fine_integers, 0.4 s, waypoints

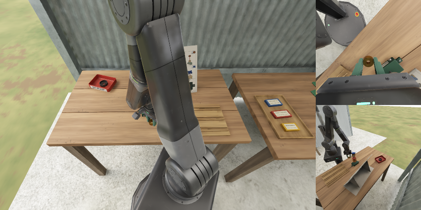R 250 243 900, 0 0 -100, 22 98 0, 30. Base. Head 26 51. Camera -102 35 1544, 56 28 -78, 44 -90 0
25006,24276,89996,3403,31188,44,3037,0,0,0,4552,8914

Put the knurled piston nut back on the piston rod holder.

28436,26488,103889,-2040,31381,58,0,-3,3,0,4548,8913
